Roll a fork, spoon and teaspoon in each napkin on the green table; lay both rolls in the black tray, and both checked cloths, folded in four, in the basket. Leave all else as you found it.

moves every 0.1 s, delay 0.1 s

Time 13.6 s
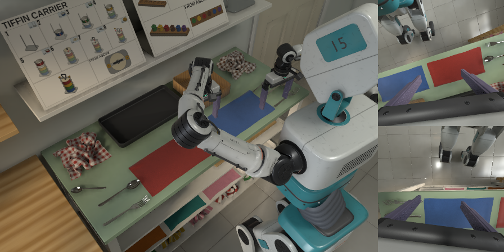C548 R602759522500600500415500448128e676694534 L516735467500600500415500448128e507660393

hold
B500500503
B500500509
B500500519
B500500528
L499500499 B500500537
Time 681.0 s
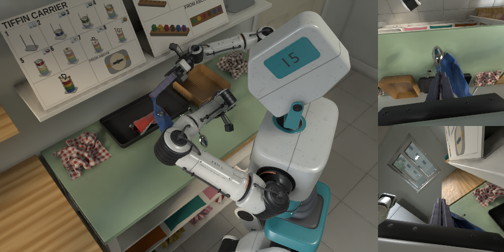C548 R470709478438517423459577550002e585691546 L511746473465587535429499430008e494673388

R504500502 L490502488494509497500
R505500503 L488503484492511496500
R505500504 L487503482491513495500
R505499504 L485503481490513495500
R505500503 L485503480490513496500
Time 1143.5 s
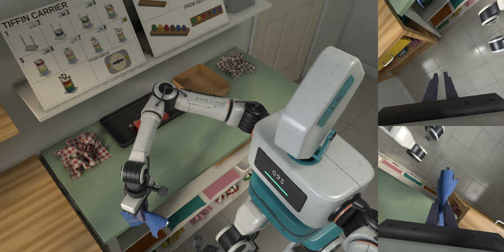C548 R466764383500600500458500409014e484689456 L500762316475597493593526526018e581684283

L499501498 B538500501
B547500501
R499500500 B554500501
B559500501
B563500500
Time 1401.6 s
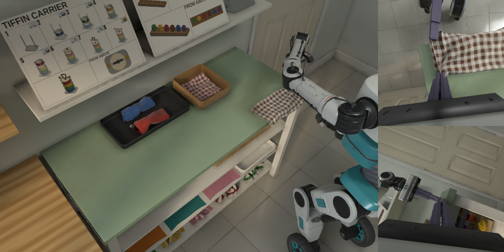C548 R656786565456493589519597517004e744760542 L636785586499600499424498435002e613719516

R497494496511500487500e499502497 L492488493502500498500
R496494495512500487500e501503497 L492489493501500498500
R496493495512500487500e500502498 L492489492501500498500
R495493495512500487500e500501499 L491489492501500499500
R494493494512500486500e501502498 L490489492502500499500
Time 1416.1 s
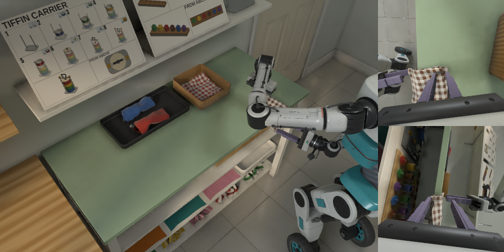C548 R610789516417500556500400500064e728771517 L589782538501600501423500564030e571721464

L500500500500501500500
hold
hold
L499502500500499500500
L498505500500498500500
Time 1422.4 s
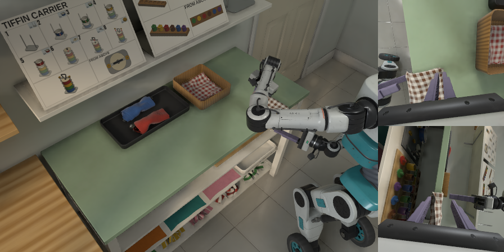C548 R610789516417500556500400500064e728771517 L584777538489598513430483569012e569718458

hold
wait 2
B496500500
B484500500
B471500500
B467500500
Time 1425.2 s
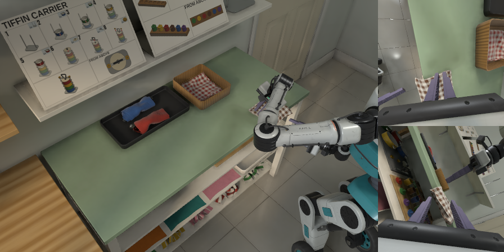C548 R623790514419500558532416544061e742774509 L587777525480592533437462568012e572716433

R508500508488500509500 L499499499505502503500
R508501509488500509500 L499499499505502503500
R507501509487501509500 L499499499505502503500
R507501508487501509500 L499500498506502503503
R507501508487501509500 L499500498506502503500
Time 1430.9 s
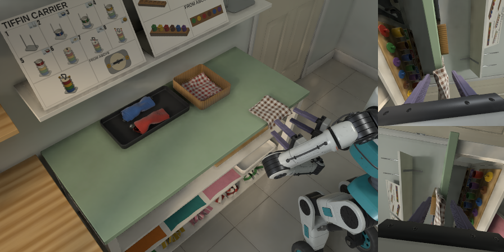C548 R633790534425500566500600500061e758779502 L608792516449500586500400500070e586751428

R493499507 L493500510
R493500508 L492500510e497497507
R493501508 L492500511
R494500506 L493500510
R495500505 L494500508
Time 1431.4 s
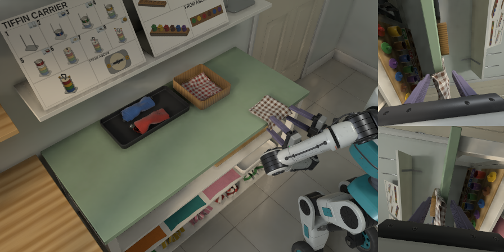C548 R629790538425500566500600500061e754778504 L603792522449500586500400500070e585749431

R496500504 L495500506
R497500503 L497500504
L498500502
hold
R500500500 L500500500
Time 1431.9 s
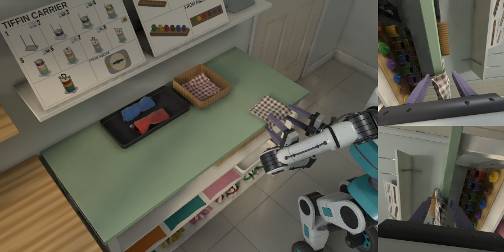C548 R628790540425500566500600500061e752778504 L601792524449500586500400500070e584749432

hold
R500500500500500500495
L500499500
R500500500500500500490 L500498500
L500496500
R500499500500500500497 L501495499
L502496497
R500499500500500500497 L503497496
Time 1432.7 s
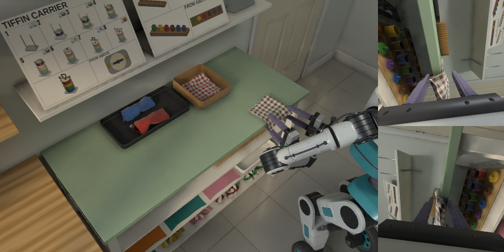C548 R628790540425500566500600500048e752778504 L602790524449500586499400500070e584748431

L504498496
R500500500500500500495 L504498496
L504498496
R500499500500500500494 L503497496500500501497
L503497496
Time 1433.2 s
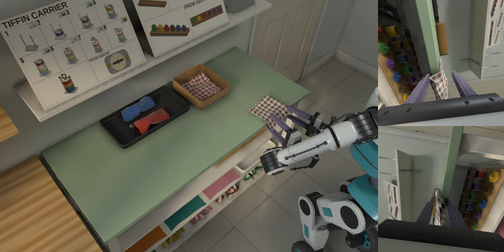C548 R628790540425500566500600500040e752778504 L603789522449500586499400500070e584748430

R500499500500500500495 L502496497
L502496498
R500499500500500500494 L502496498500500500486
L502497498
R500499500500500500493 L502498498500500500489
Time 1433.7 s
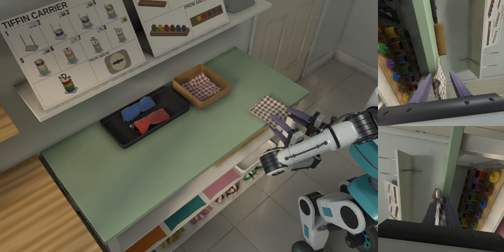C548 R628789540425500566500600500023e752778504 L605787520449500586500400500053e584747429

hold
R500499501500500500497 L501501499500500500490
L500502500
R500500500500500500496 L500502500500500500490
L500502500
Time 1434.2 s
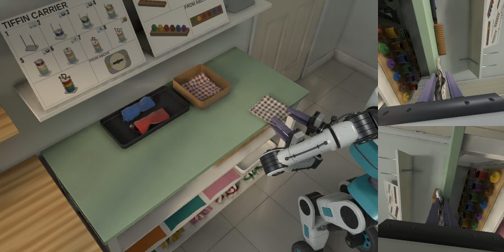C548 R628789540425500566500600500013e752778504 L605787519449500586500400500032e584748429

R500500499500500500497 L501503500500500500490
R500500500 L500503500500500500490
L500502500500500500494
L500502500
R500500500 L500502500500500500503
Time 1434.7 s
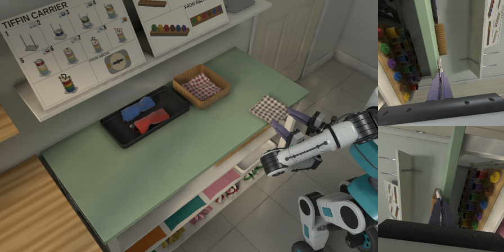C548 R628789540425500566500600500005e752778504 L605788519449500586500400500005e584748429

hold
hold
L500500500500500500495
L500501500
hold
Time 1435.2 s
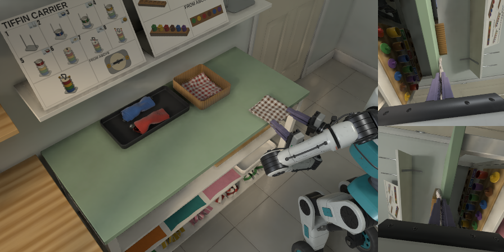C548 R628789540425500566500600500005e752778504 L605788519449500586500400500006e585749429

hold
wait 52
R500499500 L499499501500500499500
R499497501499500499500 L499497501
R498495502498500499490 L498494502499500499500
R498493502498500499500 L497493503498500499500
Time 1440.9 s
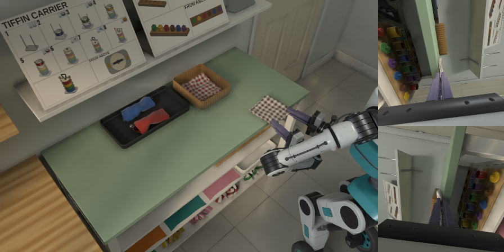C548 R627788540425501566501600499005e752778504 L605788519449501586499400500004e584748429

R498492501499500499500 L497493503498500498500
R497492502499500498500 L498493502
R498494502 L498494501499500499500
R499496501499500499500 L499496501
L499498501499500500500
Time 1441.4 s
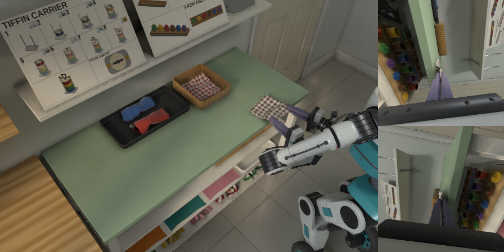C548 R626784541425505566503600496004e752777505 L604784521449504586497400503004e582745428

hold
hold
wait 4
R500500501 L501500501
R501500501500501500500 B500500502
L501500501 B500500504
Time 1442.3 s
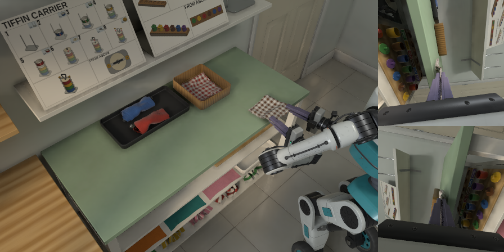C548 R626784541425505566504600496004e752777505 L604784521449505586497400504004e582744428

R501500501 L501500502500501500500 B500500506
R503500503 L502500503 B500500507
R504500504500501500500 L503500504500501500500 B500500509
R505500504500502500500 L504500505500502499500 B500500510
R506500505500502500500 L504500506 B500500511
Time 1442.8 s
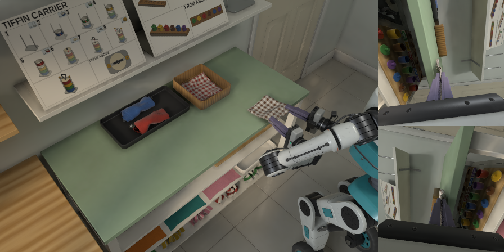C548 R625784541424505565504600496004e751777506 L603784520448505585497400504004e583745426

R507500506500502500500 L505500507500502500500 B500500513
R507500507500502500500 L506500509500502500500 B500500515
R508500507500503500500 L507500509500503500500e500501508 B500500516
R509500508500503500500e505499503 L508500510500503500500 B500500517
R510500509500503500500e506498504 L508500512500503500500 B500500518
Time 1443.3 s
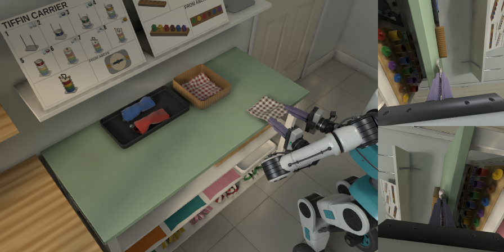C548 R624784539424505564504600496004e750778508 L602784518447505585496400504004e584746422

R511500510500503500500 L509500513500503500500 B500500519
R512500511500504500500 L509500513499504500500 B500500520
R513500511501504500500 L510501513499504500500 B500500521
R513500512501504500500 L511500514500504500500 B500500521
R514500513500504500500 L511500516500504500500 B500500522
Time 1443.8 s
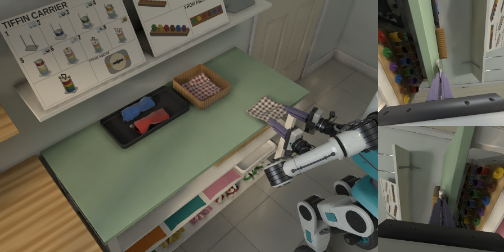C548 R623784538423505563504600496004e748777512 L601784517446505584497400504004e586747416

R514500513500504500500 L511500516500505500500 B500500523
R514500513500505500500 L511500516500505500500 B500500524
R515500513500505500500 L511500516500505500500 B500500524
R515500513500505500500 L512500517500505500500 B500500524
R516500514500505500500 L512500518500505500500 B500500524
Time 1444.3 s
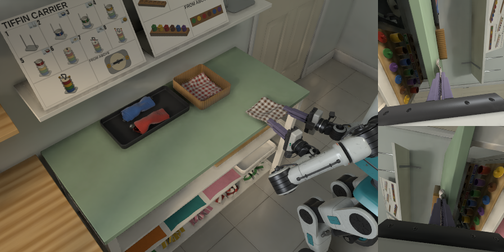C548 R622784538422505563504600496004e747778516 L601784517446505584497400504004e590750410

R516500515500505500500 L512500518500505500500 B500500524
R516500514500505500500e509499505 L513500518500505500500e500503514 B500500524
R515500514500505500500 L513500518500504500500 B500500524
R515500514500505500500 L512500518499504499500 B500500523
R516500514500505500500 L512500517499505499500 B500500523
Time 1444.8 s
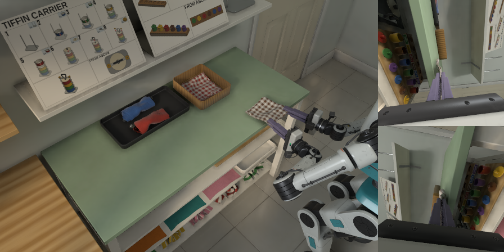C548 R622784538422505563504600496004e745777521 L601784517445504584497400503004e594752406

R515499514501505500500 L512500517500505500500 B500500522
R515500514501505500500 L512500517500505500500 B500500522
R515501514500504500500 L511500517500505500500 B500500521
R514500513500504500500 L511500516500505500500 B500500520
R514500513500504500500 L511500515500504500500 B500500519
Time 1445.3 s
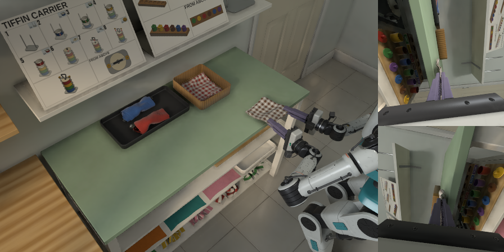C548 R623784538422505563504600496004e744777525 L601784517446505584496400504004e598754402

R513500512500504500500 L510500515500504500500e499501512 B500500518
R512500511500504500500 L510500514500504500500e499500512 B500500517
R512500510500504500500 L510500513500504500500 B500500516
R511499510500504500500 L509500513500503500500 B500500515
R511500510500504500500 L508500512500503500500 B500500514
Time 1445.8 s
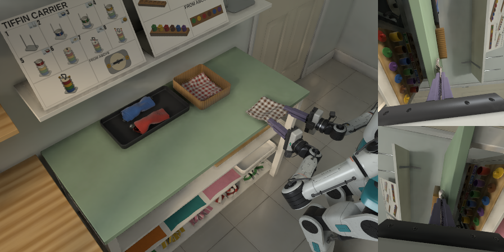C548 R623784539423505563504600496004e743777528 L601784518447505584497400504004e601755400

R510500509500503500500 L507500511500503500500 B500500512
R509500508500503500500 L507500510500503500500 B500500510
R508500507e504498505 L506499509500502500500 B500500509
R507500506500502500500 L506500508499502500500 B500500508
R506500506500502500500 L505500507499502500500 B500500506
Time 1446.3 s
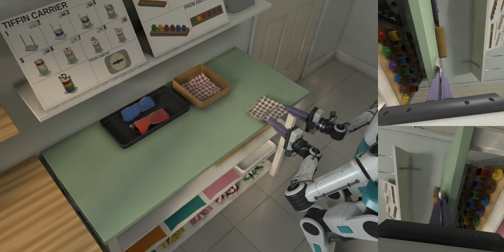C548 R624784540424505564503600496004e742776531 L602784519447505585497400503004e604756399

R505500505 L504500506500502500500 B500500504
R504500504501501500500 L503500504
R503500503 L503500503500501500500 B500500501
R503501502500501500500 L502501503
R502500501 L501501502
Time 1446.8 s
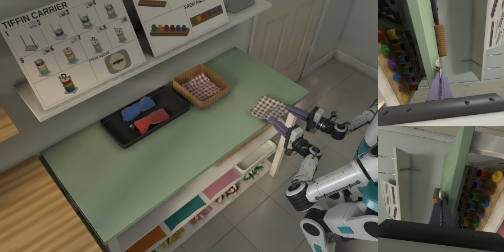C548 R625784541424505565503600496004e743776532 L603784520448505586497400504004e605757399

R501500501 L501500501
hold
hold
hold
R499498500 L499498500
R498495500499500499500 L498496501499500499500
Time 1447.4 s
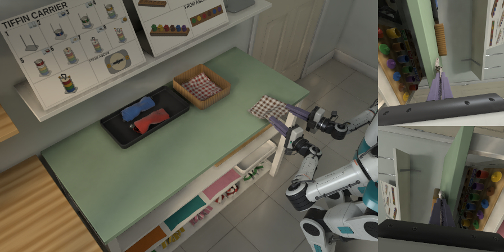C548 R626784541425505565503600496004e743776532 L603784521449505586497400504004e605757400

R496491501498500498500 L496492502498500498500
R495488501498500498500 L494489502497500498500
R493485501497500497500 L492485502496500497500
R491482501496500496500 L490482502496501496500
R490479500495501496500 L489479501496501496500
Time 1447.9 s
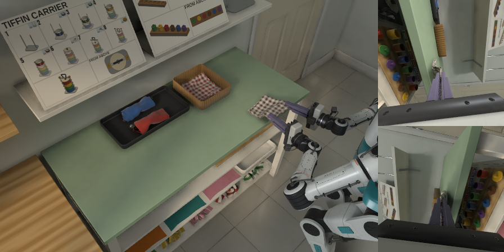C548 R624779542425510565507599492004e741776532 L601779522449511585493401508004e602753399

R489477499495501496500 L488478500495500496500
R487475499495500496500 L487475499495500495500e485476499
R486474498495500495500 L486473498495500495500e484472498
R485472496495500495500 L485472497494500495500
R485471495494500495500e464494498 L485472496494500495500
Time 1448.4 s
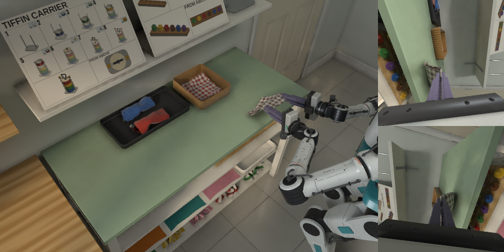C548 R617766541427522564515597483004e729776532 L594766521451522584485403517004e594741398

R485471494494500495500 L485472494494500495500
R484471492495500495500 L484471492495500495500
R484470490495500496500 L483470489495500496500
R484470488495500496500 L483470488495500496500
R483469488495500496500 L483470488495500495500
